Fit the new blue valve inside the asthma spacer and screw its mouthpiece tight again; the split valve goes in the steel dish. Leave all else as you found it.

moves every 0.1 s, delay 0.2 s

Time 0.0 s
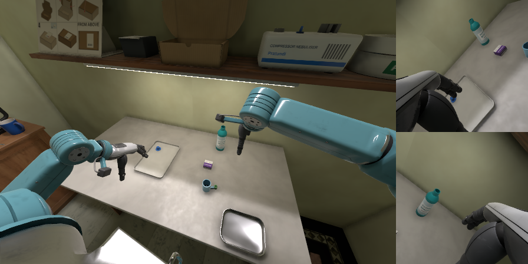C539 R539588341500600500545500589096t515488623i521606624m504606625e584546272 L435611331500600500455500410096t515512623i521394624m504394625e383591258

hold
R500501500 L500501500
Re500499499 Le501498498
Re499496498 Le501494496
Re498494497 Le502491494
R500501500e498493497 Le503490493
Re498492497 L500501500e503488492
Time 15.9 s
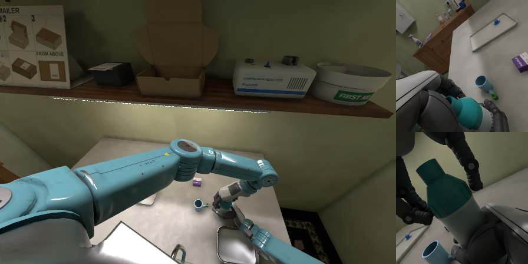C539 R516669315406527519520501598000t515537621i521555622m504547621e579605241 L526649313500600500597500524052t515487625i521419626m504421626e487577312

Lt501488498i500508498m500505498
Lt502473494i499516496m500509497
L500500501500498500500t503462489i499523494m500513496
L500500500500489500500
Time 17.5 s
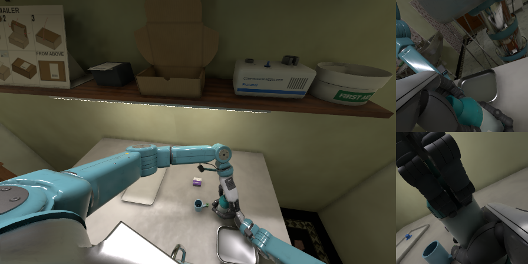C539 R516669315406527519520502598000t515538621i522556622m506546620e579605241 L526649312499600501448499585045t517484625i521423625m503425625e452588320

L500500499500447499500e466515484
Rt504524491m499495497 L500501499500448500500
L500501499500447500500t501469492i499521495m501512497
L500500499501446500500
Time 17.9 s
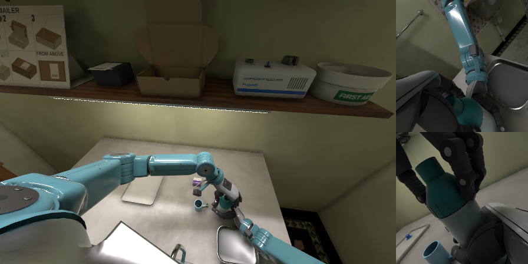C539 R516669315406527519520501598000t515538621i522556622m506546620e579605241 L526648312499600500405499532045t517484624i521424625m503425625e434593316

L500500499501444500500t501469492
L501500499501443500500
L501500499501443501500
L500500499501443501500
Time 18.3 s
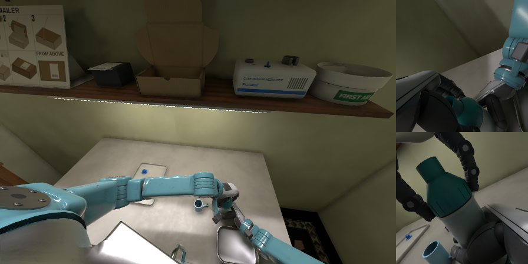C539 R516669315406527519520501598000t516537621i522556622m505545619e579605241 L527648313500600499416500446045t516484624i522424625m504425625e432605303

L500499499500443501500t502472493i499519496m501511497
L500499498500459501500t501487498i499509499m500505499
L500499498501482501500t500501500i500499500m499500500
L500500498m500499500
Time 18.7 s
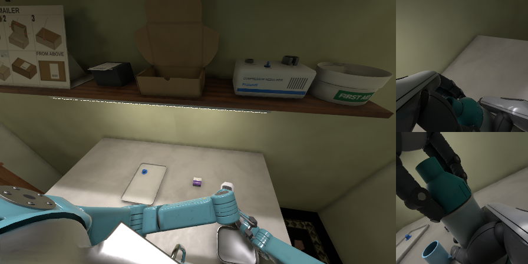C539 R516669315406527519520502598000t516537621i522556622m505545619e579605241 L527648313501600499481500402045t516484624i522424625m504425625e447616284

L500500498500500501500t500501500i500499500m500498500
Lt500501500i500499500m501498500
Lt500503500i500497500m500497500
Lt500507500i500492500m500492500
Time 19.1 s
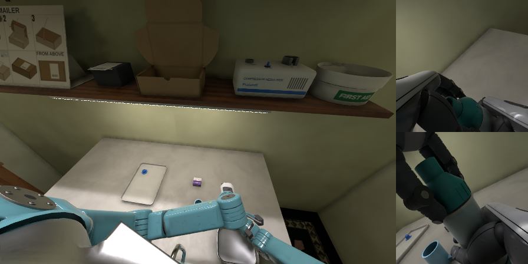C539 R516669315406527519520501598000t516537621i522556622m505545619e579605241 L527648312501600500489501401050t516487625i522421625m503422626e452617281

Lt500505500i499491500
Lt500502500i499496500m501497500
L500500500500501500500t500501500m501498500
L500500501500517500500t500502500i500500499m500498500
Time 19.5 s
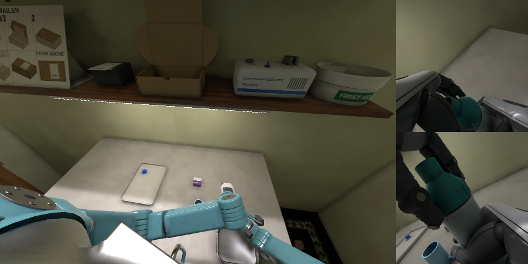C539 R516669315406527519520501598000t516537621i522556622m505545619e579605241 L527648312500600500489500401062t515492625i522413626m503415626e452617281

L500500501500541500500i500499500e464491528
L500500500500556500500i500499500
L499500500499560500500
L499500499499560500500
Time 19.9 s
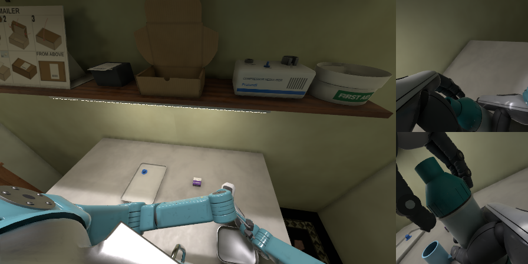C539 R516670315406527519520501598000t516537621i522556622m505545619e578605241 L527649313500600501452500412066t515494625i521412625m504413626e445615286

L499499500499560500500
L499499500499557499500
L499499501499554499500
L500499501499552499500
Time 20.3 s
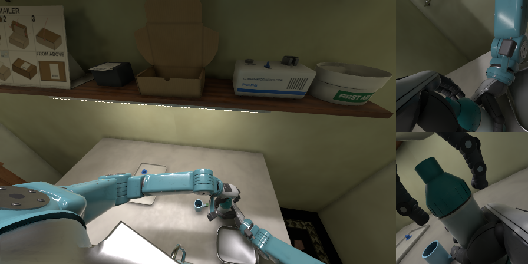C539 R516670315406527519520501598000t516537621i522556622m505545619e578605241 L526649312499600501402499480067t515494625i521412625m504413626e431604304

L500499502499552500500e524473527
L501499501499553500500
L500499501499556500500
L500499500499558500500
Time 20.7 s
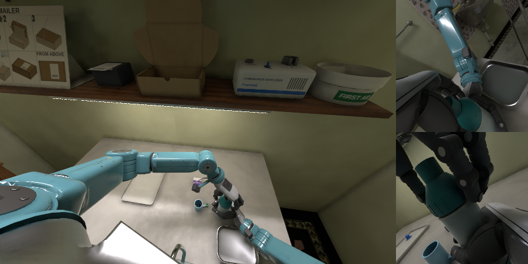C539 R516670315406527519520501598000t516537621i522556622m505545619e578605241 L526649312499600501411499545067t515494625i521412625m504413626e436591318

L501499500499560500500
L501499500499560501500e563482498
L501499500500560501500
L500499501500560501500
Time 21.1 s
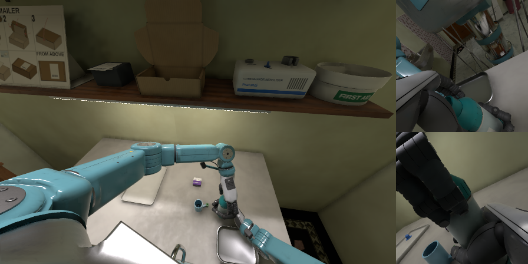C539 R516670315406527519520501598000t516537621i522556622m505545619e578605241 L526649312501600500484500599067t515494625i521412625m504413626e456586321

L500499500500560501500
L500499500501560501500t500497500i500504500m500503500e540486484
L501499500501560500500t500496500i500503500m500502499
L501499501501555501500t500487499i500509500m500505499
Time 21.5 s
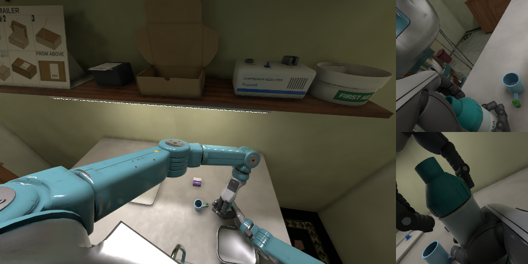C539 R516669315406527519520501598000t516537621i522556622m505545619e579605241 L526648312501600499565500576066t515494625i521412625m504413626e479579316

L500500500501533501500t500497500i500504500m500504500
L500500500500512501500t500494500i500508500m500509500
Lt499502500i500510500m500512500
Lt500489499i500507500m500502500
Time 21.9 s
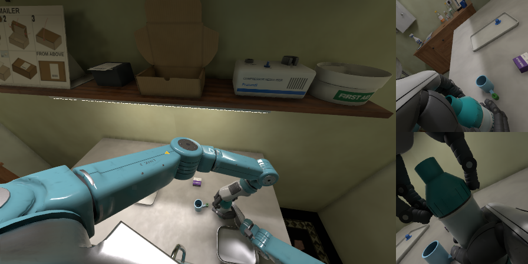C539 R516670315406527519520501598000t516537621i522556622m505545619e578605241 L526648313500600500597500524053t516486624i521419625m504418625e487576312

Lt502473495i500513498m501502499
Lt503460488i499520494m501506497
Lt503464489i499523494m500509497
L500500500500494500500t503463488i499528493m500514497
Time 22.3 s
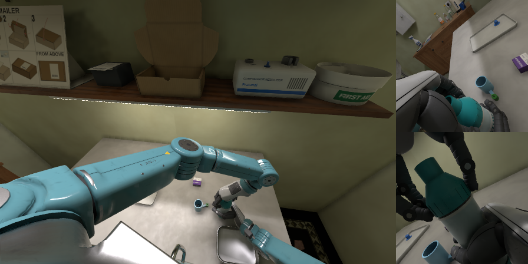C539 R516669315406527519520501598000t516537621i522556622m505545619e579605241 L526648313499600500597501523047t515484624i521422626m504422625e487576312

Rt504525490i498489497m500495497 L500500500500473499500
L499500499500452500500
L499500500500443500500e477507512
Rt504524490i500487495m501496498 L499500499500441500500
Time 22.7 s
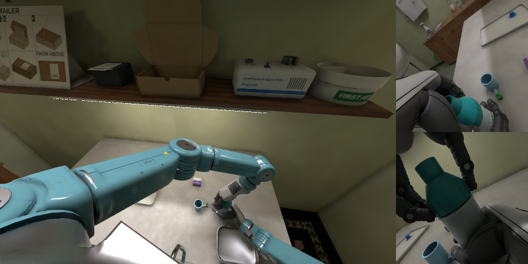C539 R516669315406527519520501598000t516537621i521557622m504545619e578605241 L526648313500600500588500548045t515482624i522422625m504423625e486577312

L500500499500440500500t504463488i498525494m501511497
L499500499500440500500e448513516
L499500500500441500500t504465489i498524494m501510497
Ri498489497m499495497 L499500500500441499500
